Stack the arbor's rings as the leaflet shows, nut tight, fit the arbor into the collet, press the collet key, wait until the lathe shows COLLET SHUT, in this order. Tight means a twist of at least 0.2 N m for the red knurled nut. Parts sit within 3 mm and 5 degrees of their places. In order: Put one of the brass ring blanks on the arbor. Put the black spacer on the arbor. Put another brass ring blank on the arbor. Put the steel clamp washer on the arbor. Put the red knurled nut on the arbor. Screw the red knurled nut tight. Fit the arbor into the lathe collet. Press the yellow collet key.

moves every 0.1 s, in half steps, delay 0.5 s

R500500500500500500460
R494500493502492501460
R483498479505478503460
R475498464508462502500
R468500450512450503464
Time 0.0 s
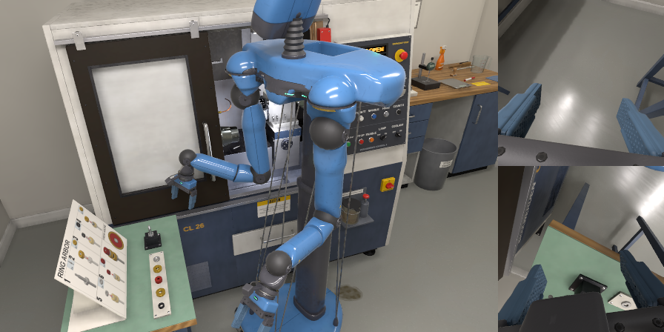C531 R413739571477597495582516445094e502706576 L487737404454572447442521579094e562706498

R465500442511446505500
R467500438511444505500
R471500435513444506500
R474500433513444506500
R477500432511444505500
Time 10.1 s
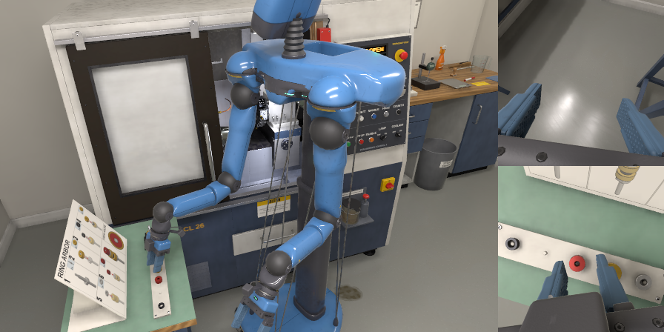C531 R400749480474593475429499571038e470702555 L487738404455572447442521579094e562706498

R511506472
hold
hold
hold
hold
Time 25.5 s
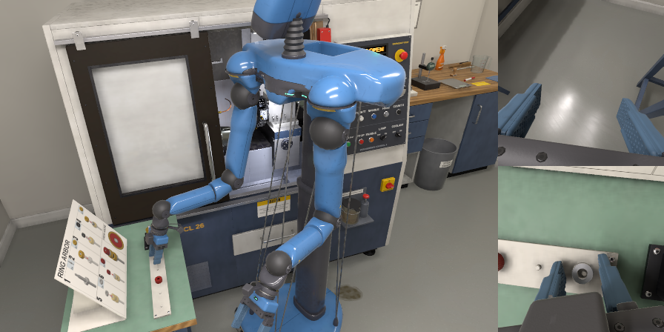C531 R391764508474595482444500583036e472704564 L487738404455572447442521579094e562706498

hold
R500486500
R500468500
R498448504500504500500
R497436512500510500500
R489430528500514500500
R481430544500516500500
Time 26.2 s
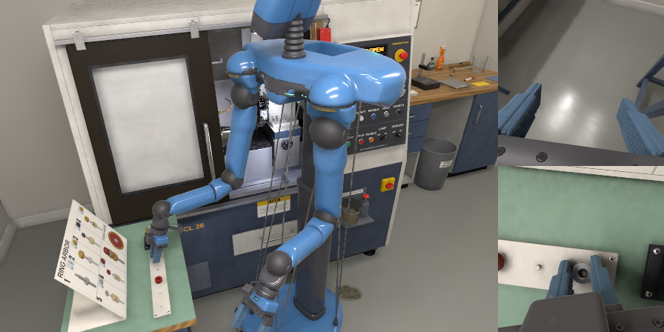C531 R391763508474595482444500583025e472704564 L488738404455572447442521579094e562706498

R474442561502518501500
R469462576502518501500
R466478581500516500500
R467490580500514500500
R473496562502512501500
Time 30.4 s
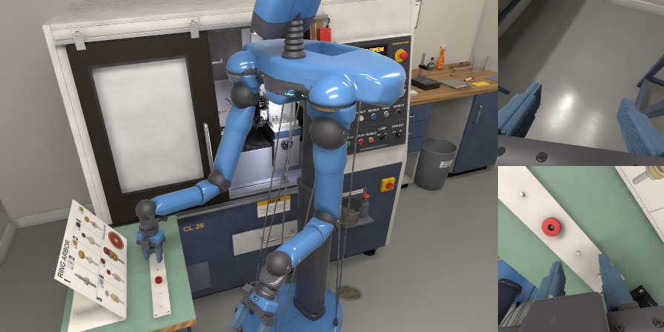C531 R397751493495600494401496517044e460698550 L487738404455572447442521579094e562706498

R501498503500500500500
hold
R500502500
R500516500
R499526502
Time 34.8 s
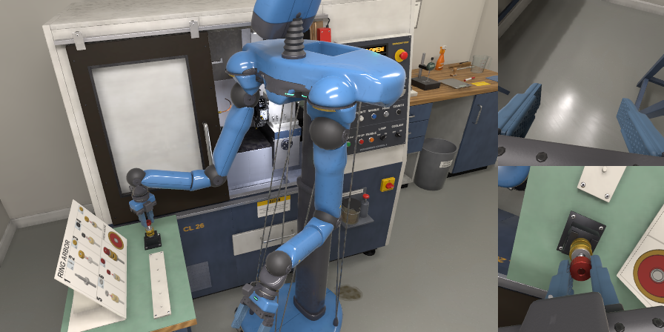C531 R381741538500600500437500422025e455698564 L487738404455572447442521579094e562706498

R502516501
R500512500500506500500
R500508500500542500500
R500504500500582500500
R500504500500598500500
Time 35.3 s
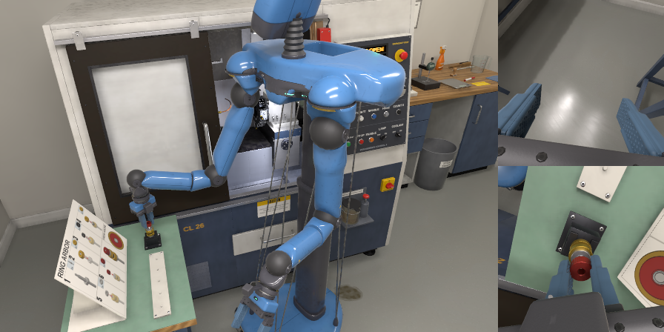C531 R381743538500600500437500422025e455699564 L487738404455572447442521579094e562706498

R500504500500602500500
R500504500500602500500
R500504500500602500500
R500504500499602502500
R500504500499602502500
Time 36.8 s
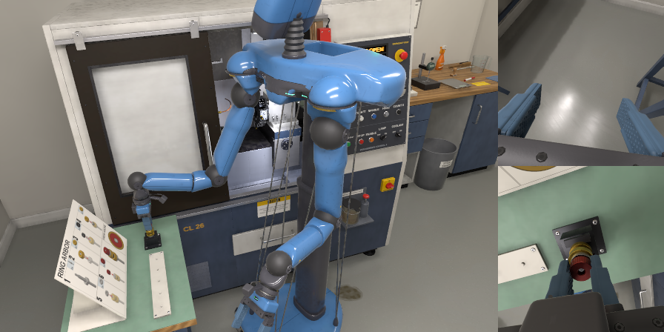C531 R381745538500600500490500599025e456699564 L488737404454572447442521579094e562706498

R500504500500602500500
R499504502499604502500
R499504502500602500500
R497504501500602500500
R499504502500604500500
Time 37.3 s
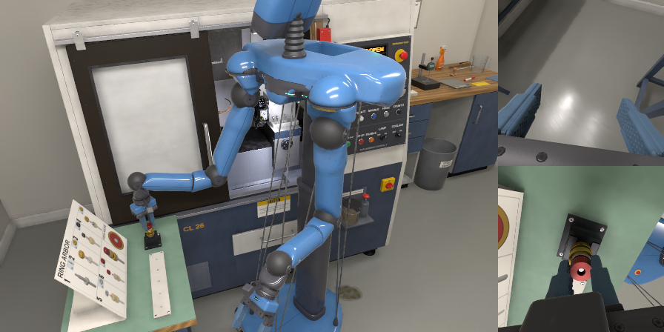C531 R381745538500600501576499565025e455699564 L488737404454572447442521579094e562706498

R499504502500602500500
R499504502500602500500
R499504502500596500500
R500504500500560500500
hold
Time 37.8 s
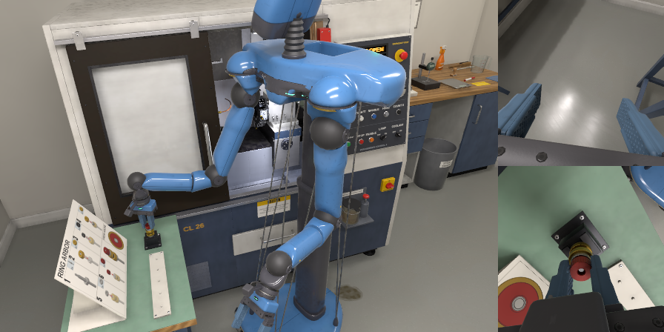C531 R381745538500600500597500474025e455699564 L488738404454572447442521579094e562706498

hold
hold
R500504500500502500510
R499504502500502500508
hold
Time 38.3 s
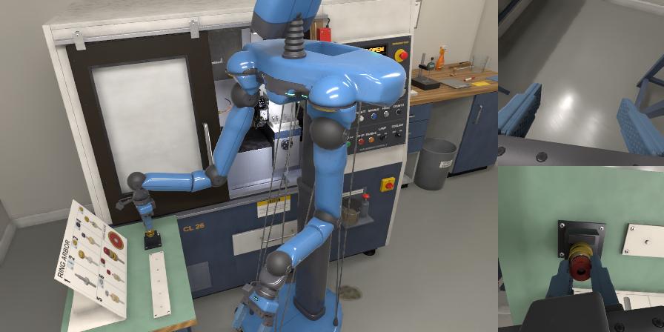C531 R381745538500600500553500415025e455699564 L488738404454572447442521579094e562706498

hold
R500502500
hold
R500498500500474500500
R502498501500430500500
R502498501500402500500
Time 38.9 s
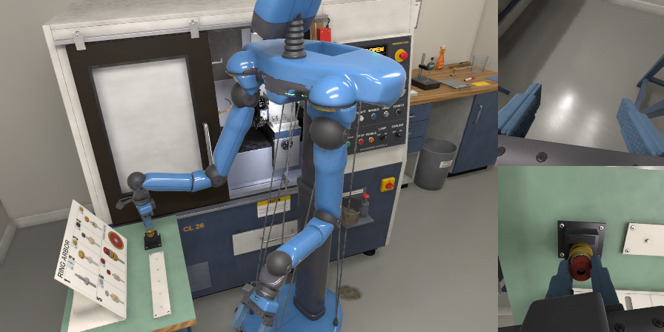C531 R381745538500600500552500415032e455699564 L488738404454572447442521579094e562706498

R500500500500392500500
R500500500500390500500
R500500500500392500500
R500500500500392500500
R500498500500390500500
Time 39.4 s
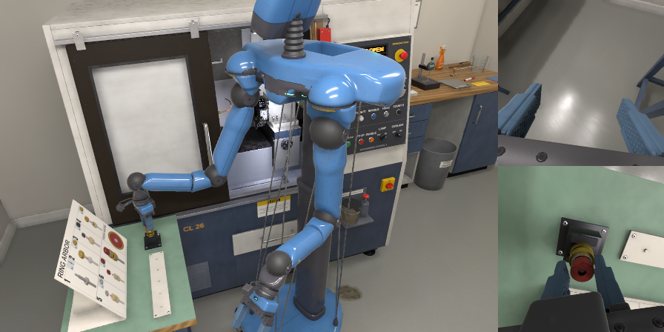C531 R381745538500600500572500431033e455699564 L487738404455572447442521579094e562706498

R502498501500392500500
R502500501500392500500
R500500500500392500500
R500500500500392500500
R500498500500392500500
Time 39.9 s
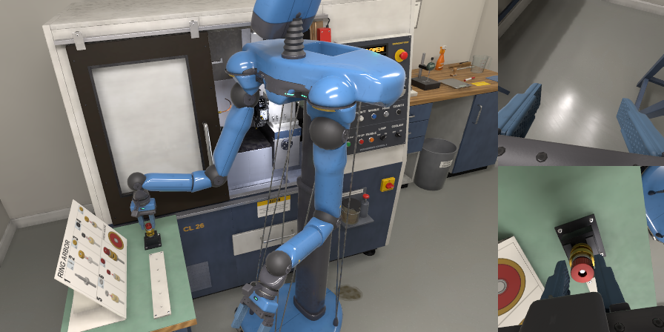C531 R381746538500600500596500527033e455699564 L487738404455572447442521579094e562706498

R500498500501392498500
R500498500501390498500
R500500500500390500500
R500500500500392500500
R500500500500392500500
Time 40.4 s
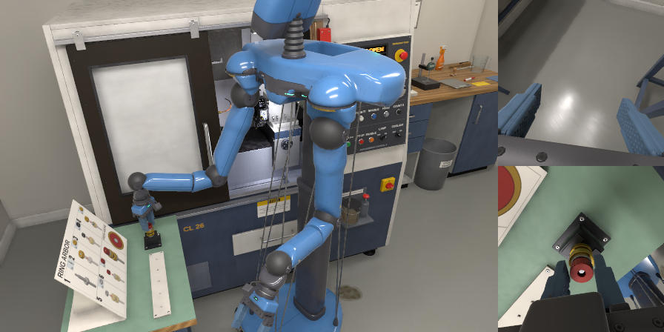C531 R381745538499600500526500597033e456699564 L487738404455572447442521579094e562706498

R500498500500392500500
R502498501500392500500
R502500501500390500500
R500500500500390500500
R500500500500392500500
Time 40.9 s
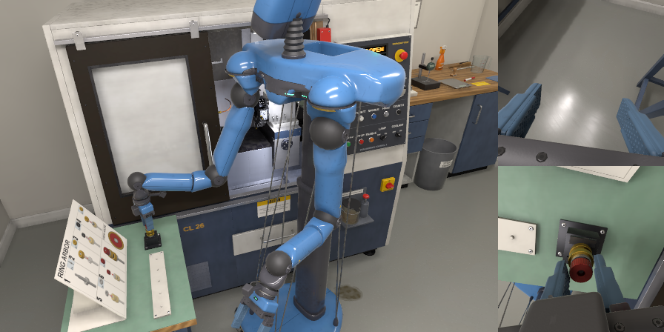C531 R381745538500600500429500571033e455699564 L487738404455572447442521579094e562706498

R500498500500392500500
R500498500500392500500
R500498500500392500500
R502500501500390500467
R500500500500392500500
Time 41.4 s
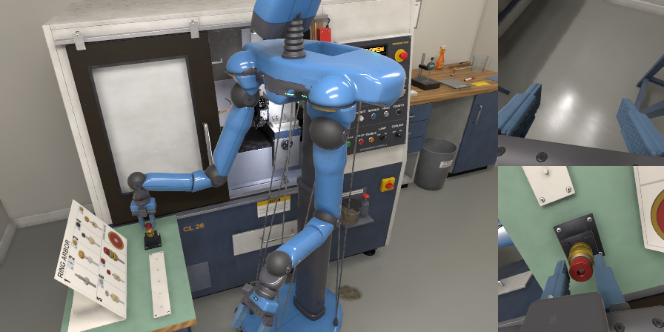C531 R381745538500600500403500474033e455699564 L487738404455572447442521579094e562706498

R500500500500418500500
R500498500500460500500
hold
hold
hold
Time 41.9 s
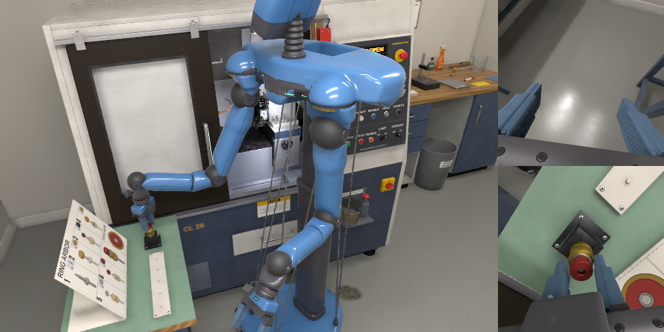C531 R381745538500600500474500403033e455699564 L487738404455572447442521579094e562706498

hold
hold
hold
hold
hold
hold
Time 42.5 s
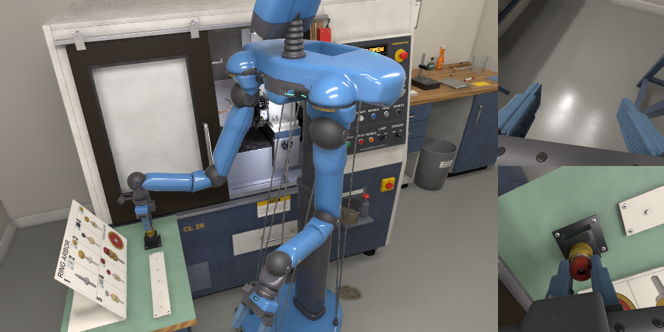C531 R381745538500600500511500401026e455699564 L487738404455572447442521579094e562706498

R500498500499546502500
R500498500499592502500
R500498500500608500500
R500498500500608500500
R500498500500608500500
R500498500500610500500
R500498500499610502500
R500498500499608502500
R498498499500608500500
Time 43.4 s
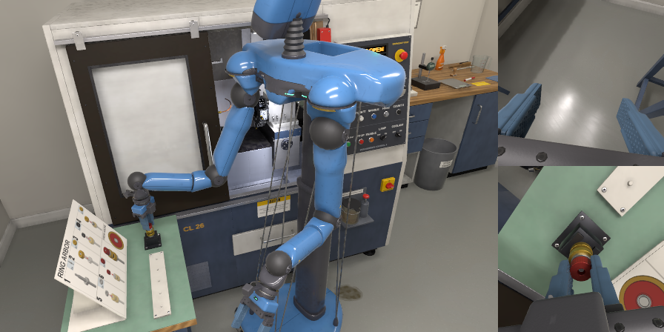C531 R381745538500600500457500410026e455699564 L487738404455572447442521579094e562706498

R498498499500610500500
R498498499500608500500
R498498499499608502500
R498498499501610503500
R500498500502610501500
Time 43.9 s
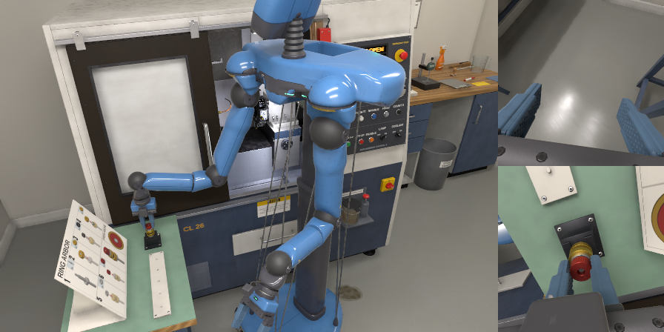C531 R381745538500600500400500491026e456699564 L487738404455572447442521579094e562706498

R499498502500608500500
R499498502499608502500
R500498500499610502500
R500498500500610500500
R500498500500608500500
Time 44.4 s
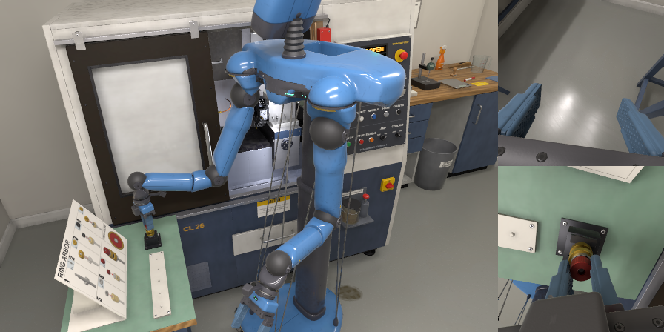C531 R381745538500600500443500582026e456699564 L487738404455572447442521579094e562706498

R500498500500608500500
R500498500500608500500
R500498500500610500500
R500498500500610500500
R500498500500608500500
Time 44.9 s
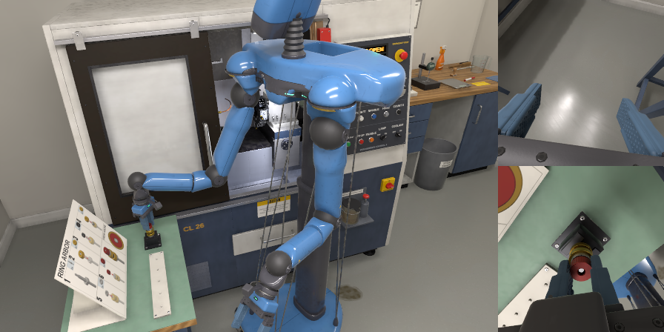C531 R381745538500600500542500591026e456699564 L487738404455572447442521579094e562706498

R500498500500608500500
R500498500501610503500
R500498500501610503500
R500498500500600500510
R500498500500562500508
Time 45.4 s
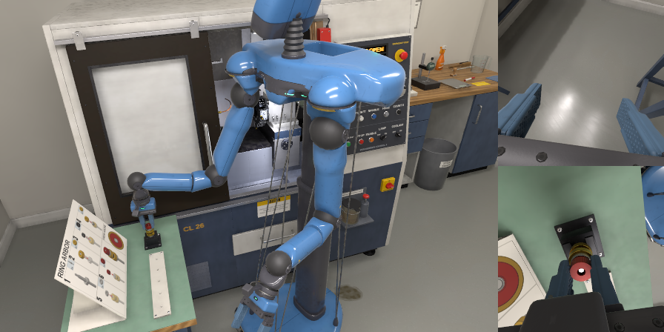C531 R381745538501600500600499509026e455699564 L487738404455572447442521579094e562706498

hold
hold
hold
R500498500500500500500
R500500500500494500500
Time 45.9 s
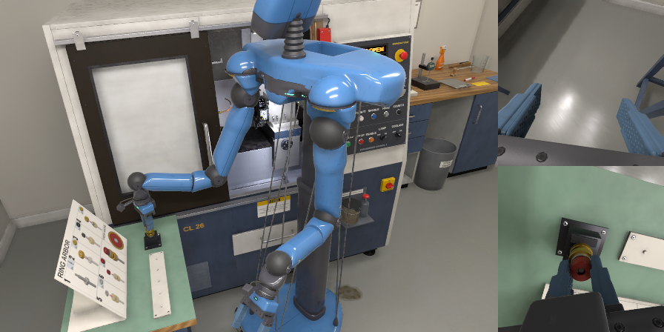C531 R381745538501600500560500420026e455699564 L487738404455572447442521579094e562706498

R502500501500454500500
R502500501500412500500
R500500500500394500500
R500500500500392500500
R500500500500392500500
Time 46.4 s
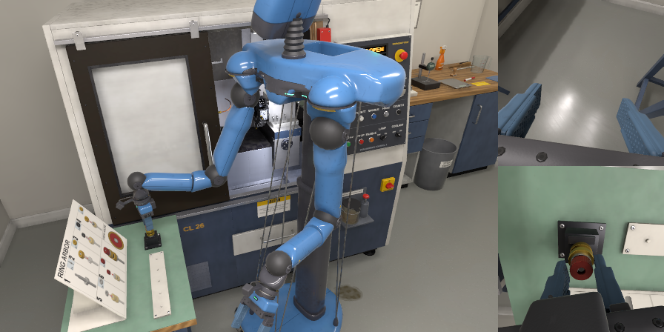C531 R381745538500600500552500415034e455699564 L487738404455572447442521579094e562706498

R500500500500390500500
R502500501500390500500
R502498501500392500500
R500498500500392500500
R500500500501392498500
